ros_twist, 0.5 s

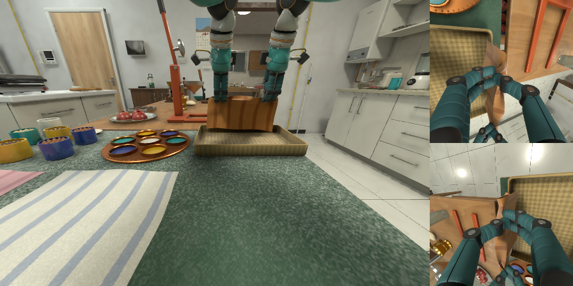R 699 -174 140, 42 -1 -91, -91 -1 -42, 0, tips 0 8 139, 12 10 144, -12 15 145. L 705 -19 140, 42 -1 -91, 91 -1 42, 0, tips 0 -7 141, 12 -17 145, -12 -17 145. Base. Head 0 22. Camera 190 0 177, 93 0 -38, 0 -100 0

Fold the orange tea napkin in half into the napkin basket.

right_twist: {linear: {x: -0.050, y: 0.001, z: -0.040}, angular: {x: 0.00, y: 0.01, z: 0.00}}
right_gripper: {position: 0.000}
right_thumb: {thumb_x: 0.000, thumb_y: 0.000, thumb_z: 0.000}
right_index: {index_x: 0.000, index_y: 0.000, index_z: 0.000}
right_middle: {middle_x: 0.000, middle_y: 0.000, middle_z: 0.000}
left_twist: {linear: {x: -0.058, y: 0.002, z: -0.038}, angular: {x: 0.00, y: 0.01, z: 0.00}}
left_gripper: {position: 0.000}
left_thumb: {thumb_x: 0.000, thumb_y: 0.000, thumb_z: 0.000}
left_index: {index_x: 0.000, index_y: 0.000, index_z: 0.000}
left_middle: {middle_x: 0.000, middle_y: 0.000, middle_z: 0.000}
cmd_vel: {linear: {x: 0.000, y: 0.000}, angular: {z: 0.000}}
head: {pan: 0.00, tilt: 0.00}
